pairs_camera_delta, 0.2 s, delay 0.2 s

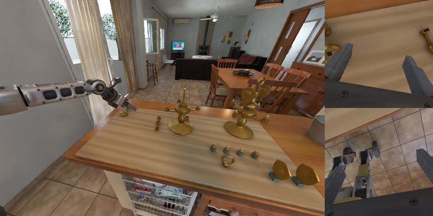R 386 135 183, 0 85 52, 94 18 -30, 110. L -188 -11 621, 42 38 82, 77 33 -55, 78. Base. Head 20 31. Camera 428, 0 -85 -52

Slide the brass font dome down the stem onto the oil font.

R: position x=+0 y=+0 z=+0 | L: position x=-79 y=+3 z=+46 rotation rx=-2.4 ry=-1.4 rz=+1.2 | base forward=+0 left=+0 turn_left=+0.0
